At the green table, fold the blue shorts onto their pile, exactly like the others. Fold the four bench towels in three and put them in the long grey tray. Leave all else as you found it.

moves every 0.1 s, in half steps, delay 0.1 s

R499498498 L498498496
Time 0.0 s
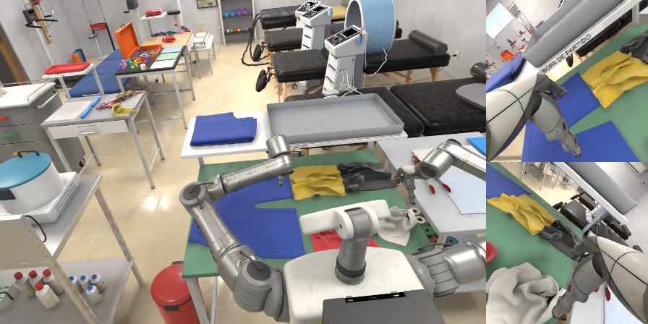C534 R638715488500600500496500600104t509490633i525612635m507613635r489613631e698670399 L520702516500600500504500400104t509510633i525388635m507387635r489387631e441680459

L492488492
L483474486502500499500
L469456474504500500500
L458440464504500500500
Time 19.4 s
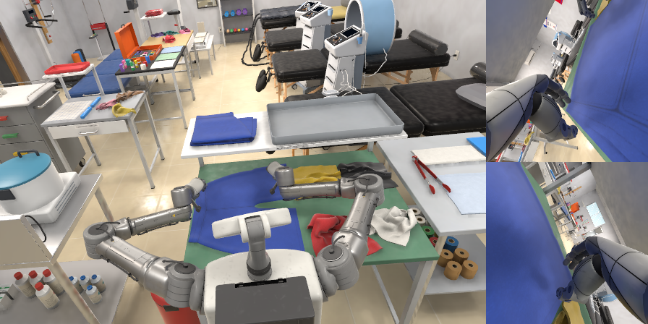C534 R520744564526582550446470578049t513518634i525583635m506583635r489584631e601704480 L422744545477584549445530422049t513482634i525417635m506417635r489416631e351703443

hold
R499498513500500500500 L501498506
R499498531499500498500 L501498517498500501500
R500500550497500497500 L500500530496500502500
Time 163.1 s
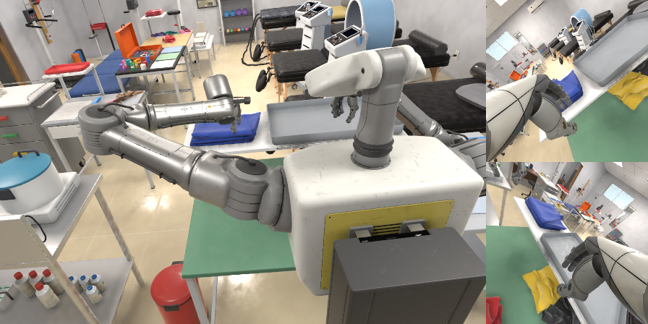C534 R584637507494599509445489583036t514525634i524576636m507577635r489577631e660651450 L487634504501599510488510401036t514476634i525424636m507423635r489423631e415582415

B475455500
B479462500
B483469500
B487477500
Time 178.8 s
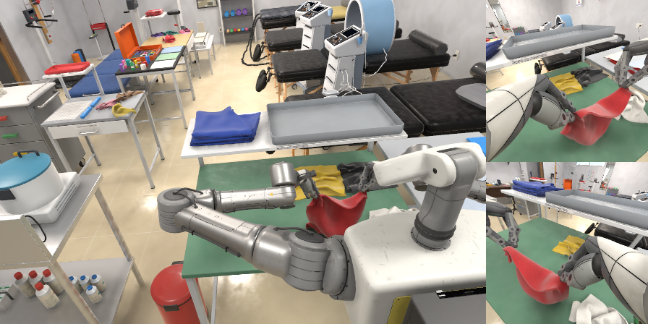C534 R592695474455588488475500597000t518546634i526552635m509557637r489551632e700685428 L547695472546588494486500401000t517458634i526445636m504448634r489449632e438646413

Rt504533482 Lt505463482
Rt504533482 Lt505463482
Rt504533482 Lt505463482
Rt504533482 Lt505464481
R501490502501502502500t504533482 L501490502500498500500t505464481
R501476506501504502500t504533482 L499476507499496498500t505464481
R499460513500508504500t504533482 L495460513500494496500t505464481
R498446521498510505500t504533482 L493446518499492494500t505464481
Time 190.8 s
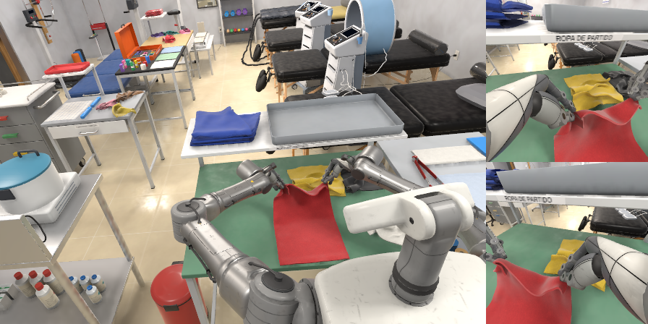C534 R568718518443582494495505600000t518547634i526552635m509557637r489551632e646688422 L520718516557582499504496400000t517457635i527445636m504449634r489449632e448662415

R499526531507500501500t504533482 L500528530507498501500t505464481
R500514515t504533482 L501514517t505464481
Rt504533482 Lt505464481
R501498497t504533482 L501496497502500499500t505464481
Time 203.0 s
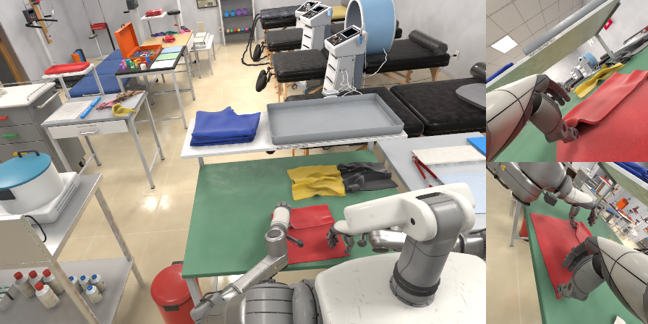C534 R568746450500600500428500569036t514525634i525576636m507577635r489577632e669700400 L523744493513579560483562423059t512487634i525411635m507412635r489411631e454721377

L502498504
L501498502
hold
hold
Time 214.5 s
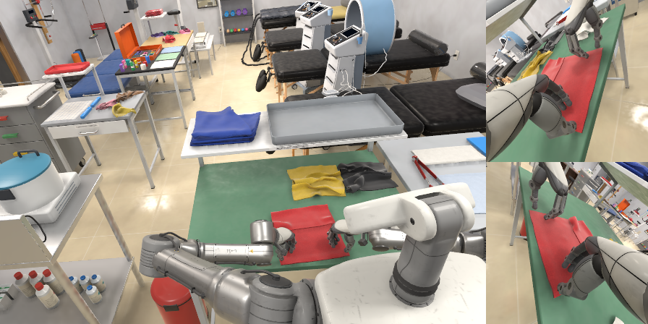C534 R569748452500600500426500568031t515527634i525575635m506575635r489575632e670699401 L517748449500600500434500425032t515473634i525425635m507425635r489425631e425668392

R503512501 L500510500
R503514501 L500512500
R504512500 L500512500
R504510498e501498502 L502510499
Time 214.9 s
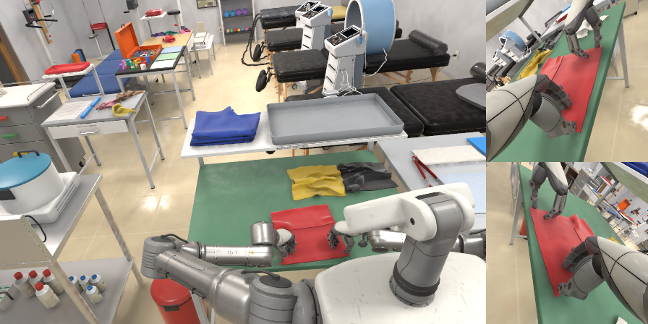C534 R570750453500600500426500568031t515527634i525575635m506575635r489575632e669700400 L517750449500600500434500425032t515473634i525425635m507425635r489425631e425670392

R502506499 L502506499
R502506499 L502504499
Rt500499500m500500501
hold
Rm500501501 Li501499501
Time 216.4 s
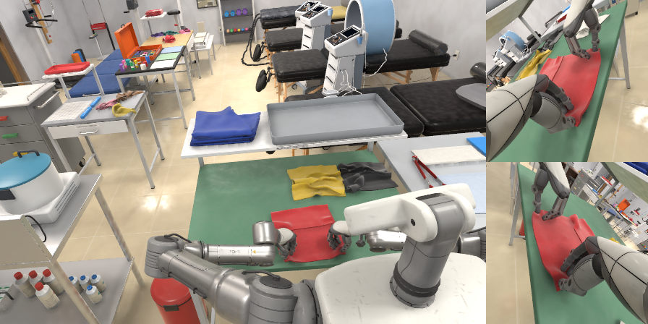C534 R568751455500600500426500567011t516536634i525564635m507563635r489560632e668700402 L519751451500600500434500425010t516464635i525437635m507437635r489438631e427671394

R496504502t501505500i500496500m500495500r500494499 L503504503t501495500i500505500m500505500r500505500
R496504502t501505500i500496500r500495499 L503504503t501495500i500505500m500505500r500505500
R496504502t501505500i500496500m500495500 L503504501t501494500i500505500m500505500r500505500
Rt501503499i500496500m500495500 L502504499t501494500i500506499m500505500r500505500
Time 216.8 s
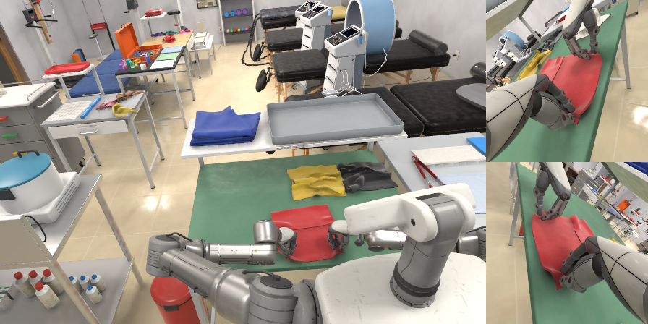C534 R567751455500600500426500567003t517539635i525559635m507558635r489552631e667700402 L519751452500600500434500425000t517459635i525444636m507443635r489444632e428671395

R500506500t500502499i500495500m500495500 Lt501492500m500506500r500504500
Ri500495500m500494500 Lt501490497i499505498m500502499
Ri500494499m500499499 Lt503476490i496512495m499507496
Rt501512497i499495498m500497498 Lt505464482i494518491m499510494
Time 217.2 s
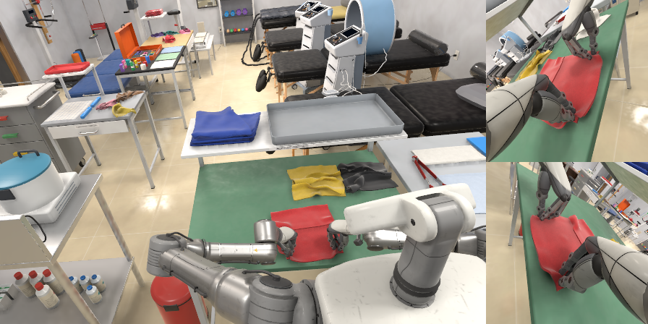C534 R567750456500600500426500567002t516537635i525556636m507554636r489552631e666700403 L520751453500600500434500425000t518455636i525447635m507446636r489449632e428671395

Rt503526491i497489495m499493496 Lt505462480i494522489m499512494
Rt505538483i495482491m499489494 Lt505464481m499508496
Rt505540480i495479489m499487493 Lt504465481
Rt505540481 Lt504466481
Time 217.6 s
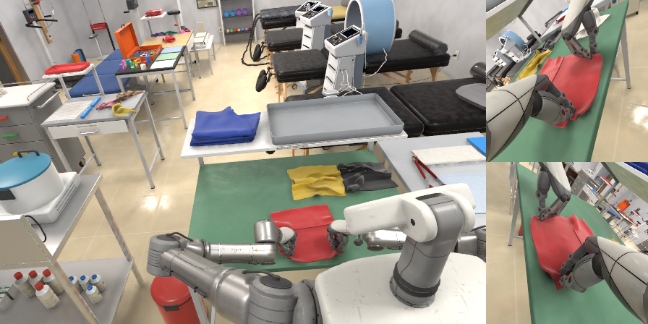C534 R567751456500600500426500567000t517539635i525555636m508555635r489552631e667700403 L519751452500600500434500425000t518450634i526445636m506453633r489449632e428671395

Rt505539481 Lt504466481
Rt505540481i496479490m496488495 Lt504467481
R502500499t505540481 L500498500t504467481
R502494499500502500500t505540480m499489494 L500492500t504467481
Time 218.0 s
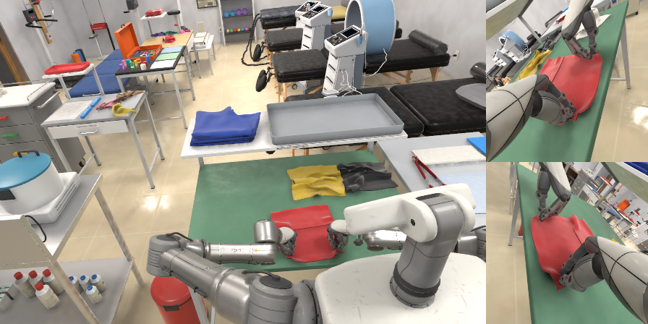C534 R567751456500600500426500567000t517540635i525555636m504552635r489552631e667700403 L519751452500600500434500425000t519449634i527444636m505455631r489449632e428671395

R503484501499504503500t505540480 L500482500t504467481
R501474502500506504500t505540480m501489494 L501472502501498497500t504468482
R501468506501508508500t504535482i494477489 L499466507502492490500t504468482
R499466513502512514500t504533483 L494466511502488486500t504468482
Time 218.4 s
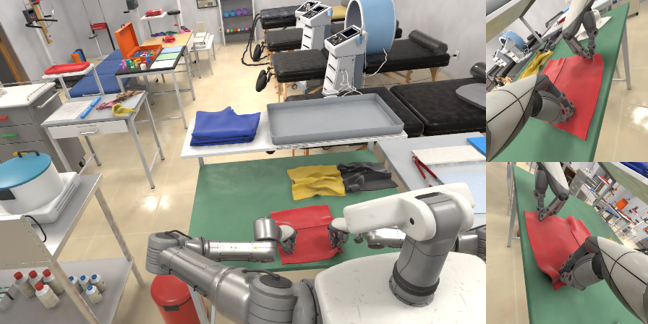C534 R567747456498600500428498570000t519552632i525555636m505546632r489552631e667699402 L520747453502600500435501424000t519449633i527444636m505455631r489449632e427669394

R500464520501514517500t503526485m501498499 L493466518503486483500t504468482
R501464526501516517500t503525485 L493466523503484481500t499505501i498502499m501490504r500496500
R500466529502516519500t503525485 L493468527503484481500
R499468531502514519500t499503499i496491496m500509504r500504500 L493468529503486483500
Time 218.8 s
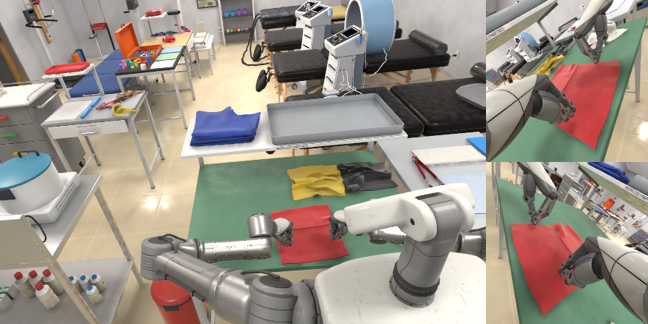C534 R567739462486599502437490577000t519553631i527557637m506543630r489552631e668701400 L519739458514599503444511418000t518451634i526443637m505452632r489447631e424670390

R500466535506514517500t499503499 L493464534506486484500t500493497i498508497m501497502
R500462539507516516500t500504498 L496462539509484485500t501493497e496510491
R500462544507516516500t502508496i497487495m500505502 L495464544511484484500t501497499i499505498m500496502e503514497
R501464548509516516500t501505497i498489496 L495464548511484484500t500502500i499503499m500494503e505520498
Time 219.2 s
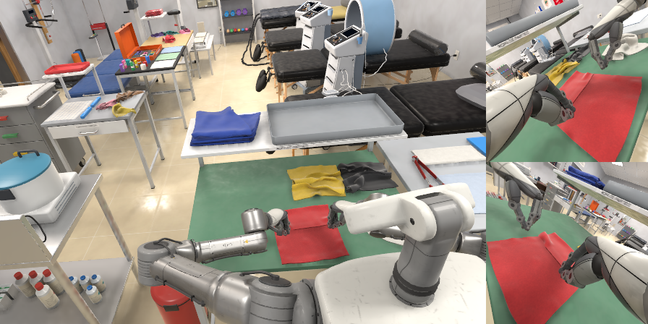C534 R566732470474596507448480583000t519552632i526559637m506547632r489555631e667703400 L518732466525596509455520413000t518451633i526443636m506451633r489445632e423672388

R500472550509516516500t500498500i498493498m500505503 L493472549511486484500
R500482548509514516500t499494501i498496499m500506503 L496482550510486487500t500501500
R499494551508514514500 L496494550510486487500t500500499m500495502
R499506551510514513500i499497499 L496504550512486488500t500499499
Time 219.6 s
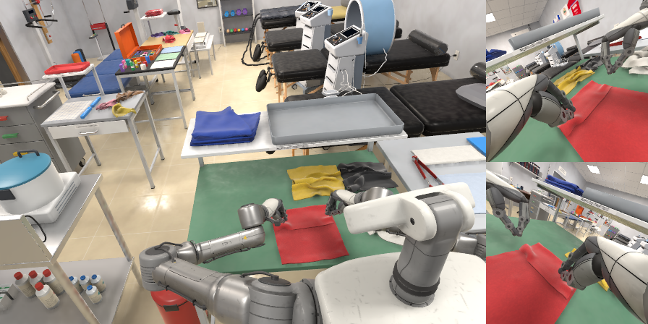C534 R565727481464592516460470586000t519549632i526558637m506549633r489555631e663707399 L517727478534592519467530410000t518452633i526442636m506450633r489445632e425678388

R499516551512514512500t499497500 L496516550513486490500
R499522551512514512500 L496524550513486490500m500495503
R500528548511514510500 L497528547512486488500
R499530547511514510500t499497501 L497528543513486490500
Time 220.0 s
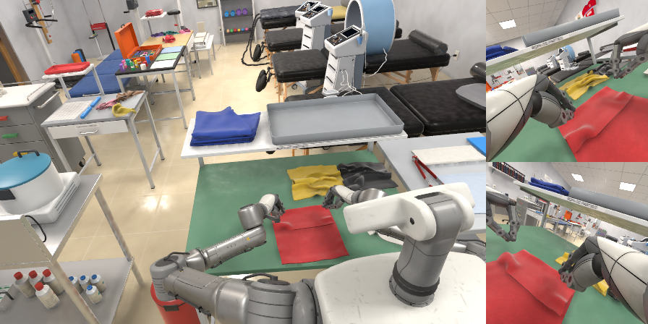C534 R565730493458587526471461587000t518548631i526557636m506550633r489555631e654714397 L516730489539587529479539410000t518452633i526443636m506450633r489445632e432692387

R498530540510512509500 L497528538511488495500
R497528537509510505500i500498500e456524495 L498530536510490498500m499496502
R498528534510508502500e455520498 L499530533510492498500t500500499
R498528529509508500500e454520494 L500530529508492499500
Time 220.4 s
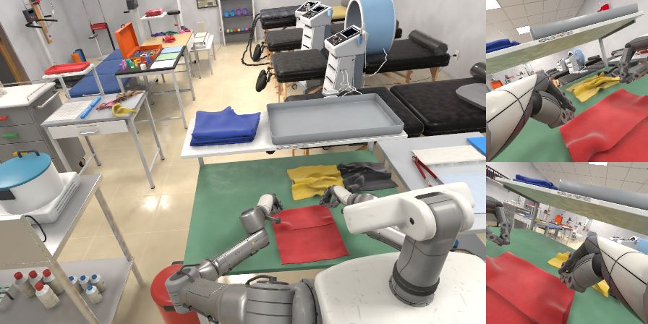C534 R564736503456583534480454587000t518548631i527557637m506551633r489555631e645720396 L515737498540583538488546412000t518453633i526443636m505448634r489445632e441704386

R498526521507508501500e459518492 L501524522506492499500
R499518513e469514494 L499518513506494499500m501499500
R501510506504502500500e479510498 L501508506m501500500
Re489504500 L502502499
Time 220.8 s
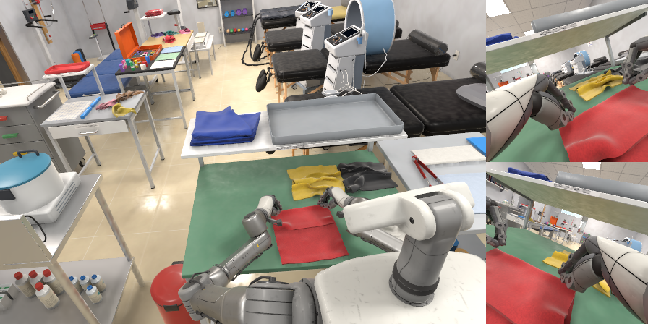C534 R564742507457582539484451585000t518547632i527557636m506552634r489555631e639723394 L515742503539581543492550414000t518454633i526444636m505445635r489445632e447710385

R501498497
hold
hold
Re516482517
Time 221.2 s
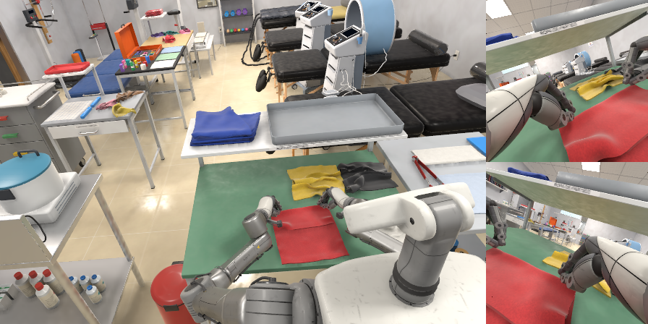C534 R564742507458581540484450585000t518547632i527556636m506552634r489555631e639723394 L515742503539581544492550414000t518454633i526444636m506445635r489445632e448711384

Ri499498499e535466530
Re541458534 Lm501501500
Re538456536
Re534452537
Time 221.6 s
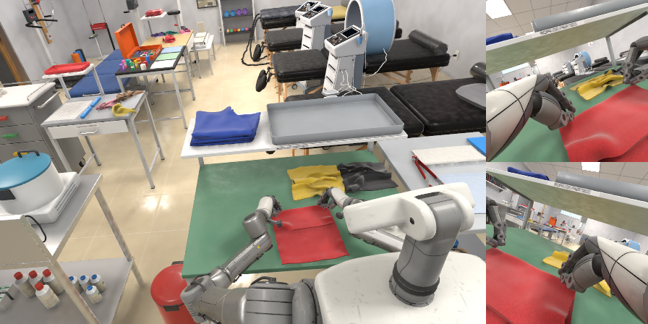C534 R564742507458581540484450585000t518546632i526556636m506553634r489555631e647715400 L515742503539581544492550414000t518454633i526444636m506446635r489445632e448711384

Re530452537 Lm500501499
Re519462529
hold
Lt501497500
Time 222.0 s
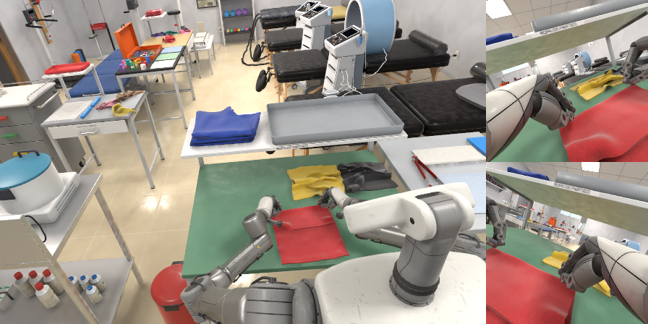C534 R564742507458581540484450585000t518546632i526556636m506553634r489555631e652708404 L515742503539581544492550414000t518455633i525444636m507446635r489445632e448711384

hold
hold
hold
B493502500
Rt500500501 B479505500
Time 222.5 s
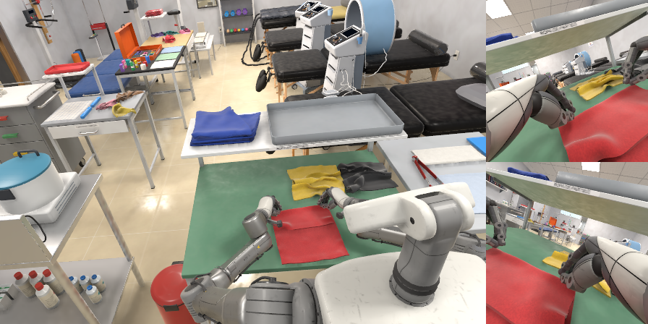C534 R564742507458581540484450585000t518546632i526556636m506553634r489555631e652708404 L515742503539581544492550414000t518454633i526444636m507446635r489445632e447711383

B464509500
B453512500
B446513500
Rm501500500 B446513499
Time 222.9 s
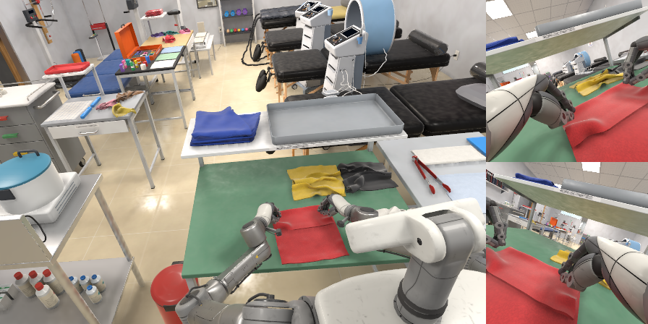C534 R560741491457581540484450585000t518547632i526557636m506553634r489555631e649708385 L512741486539581544492550414000t518454633i526444636m507446635r489445632e444711365

B452512499
B463509500
B477505500
hold
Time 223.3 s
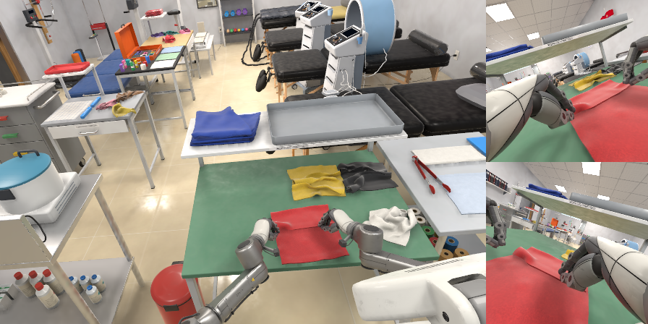C534 R557741472458581540484450585000t518547633i526557636m507553634r489555631e645708369 L508741468539581544492550414000t518454633i526444636m507446635r489445632e441711349

hold
hold
hold
hold
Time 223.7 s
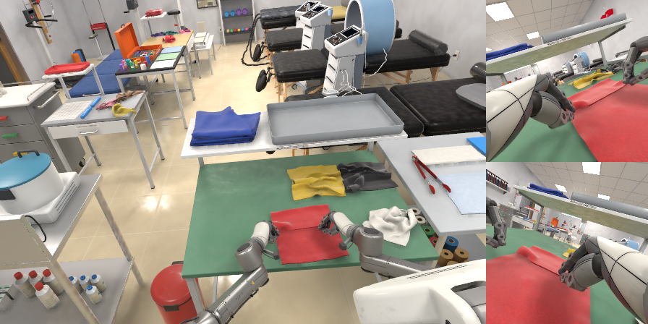C534 R557742472458581540484450585000t518547633i526557636m507553634r489555631e645708368 L508742468539581543492550414000t518454633i526444636m507446635r489445632e441711349

hold
hold
hold
hold
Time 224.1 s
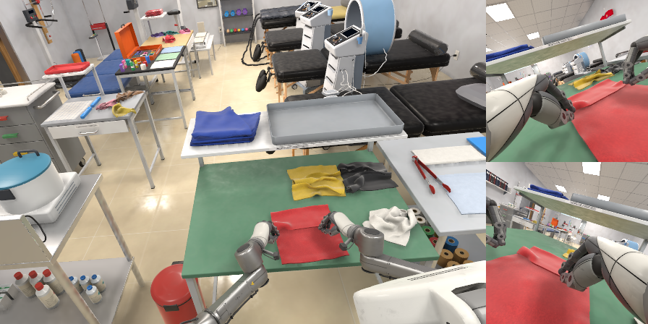C534 R557742471458581540484450585000t518547633i526557636m507553634r489555631e645708368 L508742467539581544492550414000t518454633i526444636m507446635r489445632e441711349

hold
R504494485502500499500 L502494486501500502500t500498499i500501499
R508490474503502497500t498489502i501507502m500510503r500510503 L504490474503498503500t499508501i502491502m500491502r500490502
R513486461505502496500t494468504i503530504m501530505r500527505 L506486460504498505500t494532504i504469504m501466505r500466504
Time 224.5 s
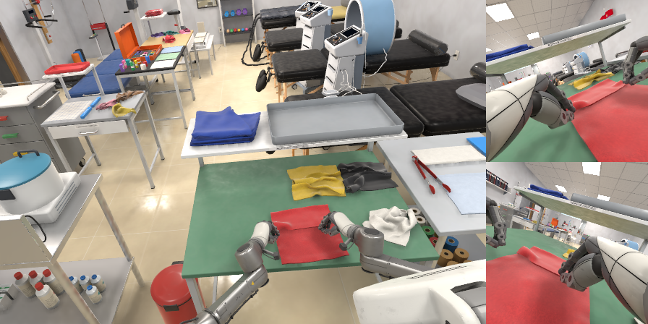C534 R558741470458581541484449585000t518547633i526557636m507554635r489556631e647709367 L508741466538581544491550414000t518454633i526443636m507445635r489444632e440712347

R517486451506502493500t492449501i502549500m501550502r500549502 L507488451505498506500t492548501i500449499m500454502r500452501
R518488448506504493500t493457498i498543496m499546497r500539499 L507488451506498508500t493546497i498458496m500459498r500457497
R516490451506504493500t496473496i497526495m499528496 L509490452506498508500i497476495m499478497
R514494457508502492500i497510497r500512496e521506478 L509494457506498508500i499488497m500487497r500490497
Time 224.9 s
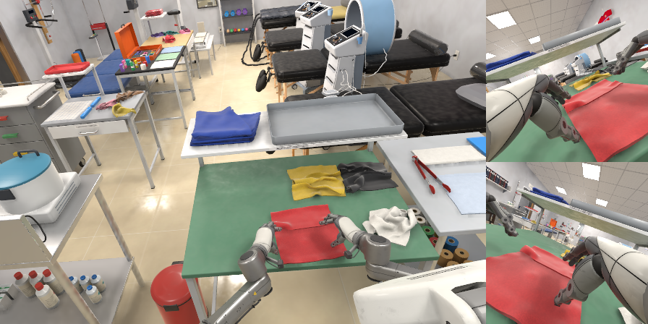C534 R561739460463581545484447583095t509495634i527605637m507607637r489604634e653710361 L509739456533581548490553416093t509505634i526395637m507396637r489392633e438715339

R513496459506502493500e520504480 L509496461505498506500i499494498r500497499
R514496463506504493500e516506482 L511496465505498506500
R513498466506504493500t500501500r500501500e513506481 L510496467506498508500t500499500m500499500
R510498469506502493500 L509498472506498508500i500501500
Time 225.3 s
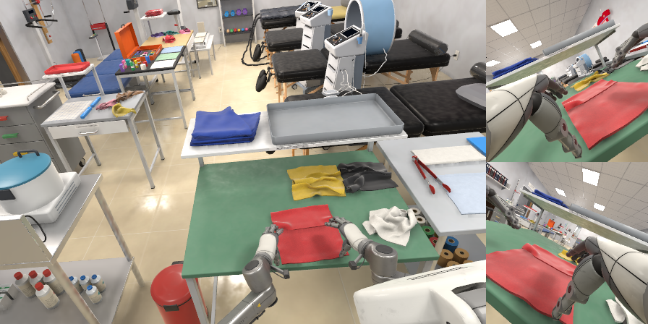C534 R564738452469581550483444581104t509489633i525612635m507612636r489613631e657712356 L511738449528581552489556418104t509511633i525387635m507387635r489387631e439719334

R510498474506502493500 L508500474505496506500
R510502478508504492500 L508502479505496506500
R511508480508504492500 L510506483506496508500e514516487
R510520483508504492500 L511518486509496509500e524522485
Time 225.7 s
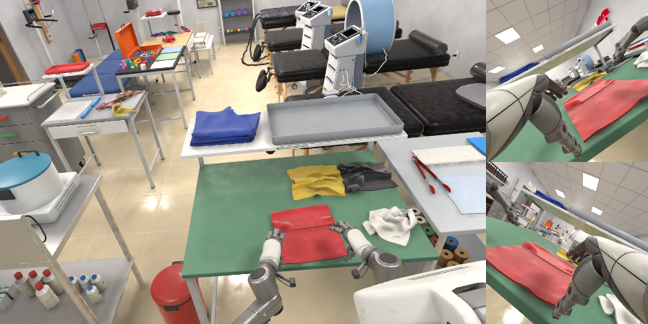C534 R567738447474580554482441578104t509490633i525613635m507612636r489613631e659714352 L512738444522580556488559420104t509510633i525388635m507387635r489387631e441722330

R509528485508506492500 L511530486509494509500
R507536486508506492500 L512538488508494508500
R505538487508506494500 L509538490508494508500
R505538491506504495500e484520483 L507536490505496506500
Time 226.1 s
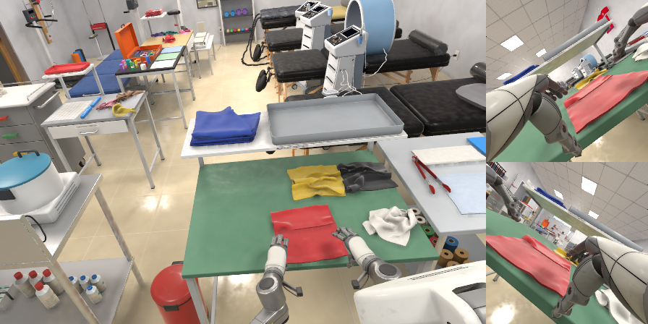C534 R569745445481578560481437576104t509490633i525613635m507613636r489613631e656719346 L514745442515578561487563423104t509510633i525388635m507387635r489387631e449729324

R500532496505504496500e485514491 L504534494504496505500
R501530497 L501530497
R501528497 L501528497
R499524498 L500524496
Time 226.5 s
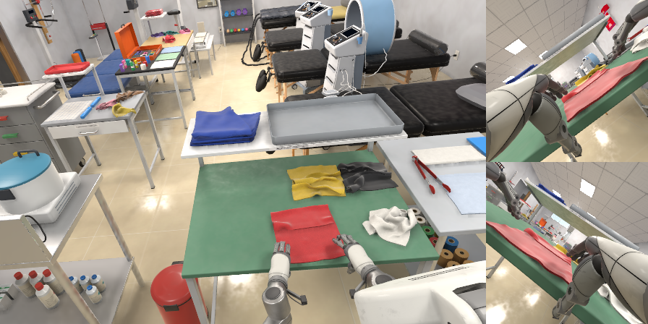C534 R569752444484577562481436574104t509490633i525613635m507612636r489613631e654722344 L515752441511577563487564424104t509510633i525388635m507387635r489387631e455733320

R498524496 L500524496e509506496
R501520497 L499520498e506504499
R499514498 L499514498e506504499
Le506502499
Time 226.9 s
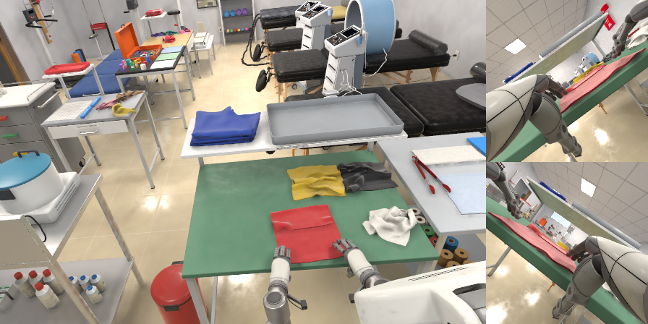C534 R569757444484577562482436574104t509490633i525613635m507612636r489613631e652724343 L515757441511577563487564425104t509510633i525388635m507387635r489387631e456734318

hold
hold
hold
R500506500 L502508499
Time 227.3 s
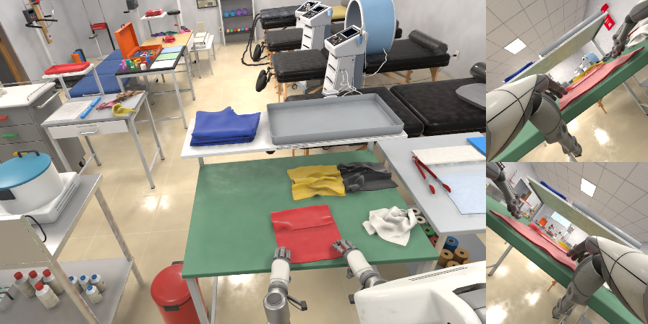C534 R569758444484577562482436574104t509490633i525613635m507612636r489613631e652724343 L515757441511577563487564424104t509510633i525388635m507387635r489387631e457734318

R500514500 L503516501
R497518499 L503518501
R497518499 L503516501
L503510501
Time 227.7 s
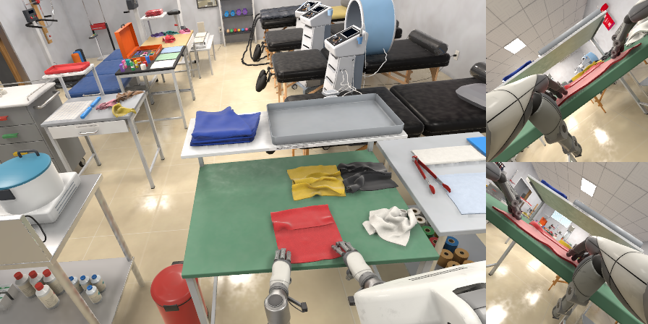C534 R569761444484577562481436574104t509490633i525613635m507613635r489613631e650725342 L516761441511577563487564424104t509510633i525388635m507387635r489387631e460736317

hold
Lm500502500
Rm500498500
Ri500498501 L499500498
R499500494 L499500494
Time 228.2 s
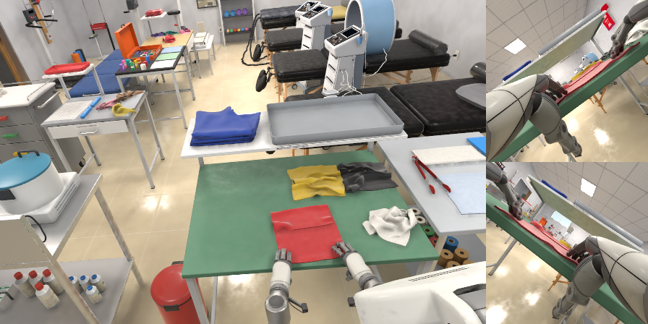C534 R569761444484576562482436574104t509490633i525614634m507614635r489613631e650725342 L516762441511576564487565425104t509510633i525387634m507386635r489387631e461736317

R501500487m500497500 L500500489m499503501
R501500478 L501500482i499502500
R501500473e510500489 L500500476i499503501m500504501
R501500469i499497501m500497501e510500489 L501500473i499504501
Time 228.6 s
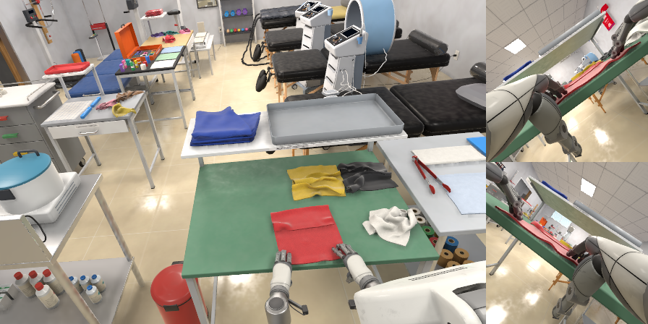C534 R569761440484576562482436574104t509490633i525613635m507613635r489613631e651726339 L516762438511576564487565425104t509510633i524387634m506386635r489387631e460736314

R502502471e510502487 L502500475i500506502m500504501
R502502471 L500502476i500507502m500504501
R501502469 L500502476i500508502
R501502469 L500502476i500509502
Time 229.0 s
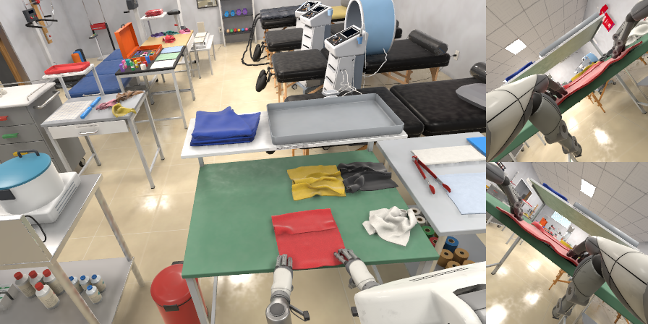C534 R569761434484576563482435574104t509490633i524613635m507614635r489613631e654726336 L516761433511576564487565425104t509510633i524390635m506387636r489387631e459737310

R500500471m500496501 L500502476i500509502
R500502476i501497501 L499504478i500510502m500503500
R501502482 L500504485i500511503
R502502490 L500504491
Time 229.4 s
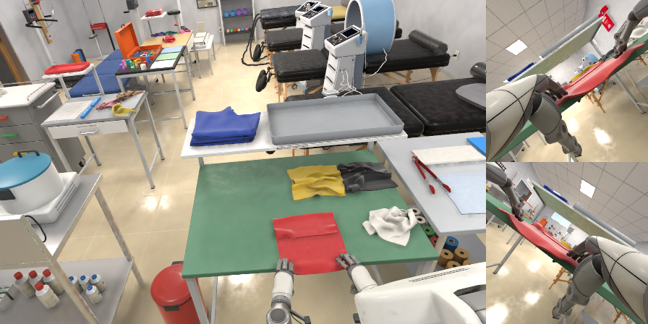C534 R569761430484576563482435574104t509490633i525613635m507613635r489613631e654727332 L516761430511576564487565425104t509510633i524392636m506389636r489387631e459737307

Lm500501500
Li500510502
hold
Rm500496500 Lm501500500
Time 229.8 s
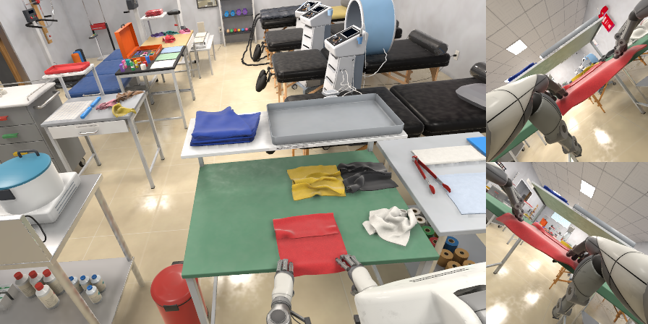C534 R569761429484576563482435574104t509490633i525613635m507613635r489613631e655727332 L516761429511576564488565425103t509510633i524392636m506389636r489387631e459737306

Li500509502
hold
Lm500499500
hold
Ri499497501
Rt501505501m500495500r500498500 Lt501495501i501505501m500502500r500502500
R501498497t501509501i500494501m500494500r500495500 L499502498t501492501i501500500m500505500r500505500
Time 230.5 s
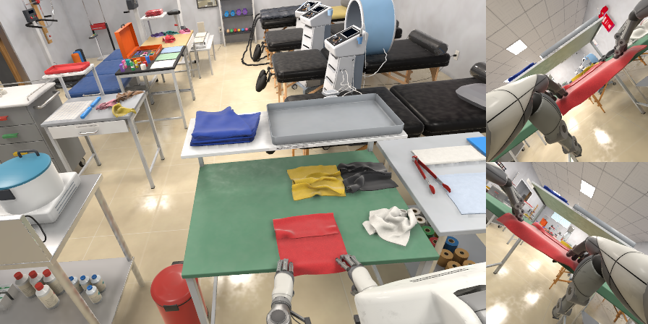C534 R569761429484576563482435574104t509491633i525612635m507612635r489612631e655727332 L516761429511576564488565425103t509509633i524392636m507388635r489387631e459737306

R501494497500500500500t502511501i500491501m500491501r500492500 L499496498t502490501i500498500m500508500r500508500
R501492497502500499500t502510500i500489500m500489500r500490500 L501492497500502500500t502490500i500499500m500511500r500510500
R502490499504500500500t502509500i500488500m500488500r500490500 L501490497504502500500t502490500i500499500m500512500r500510500e497498499
R500490500510500502500t501504500i500488500m500488500r500490500 L500488500513502499500t501496500i500498499m500512500r500505500e516506486
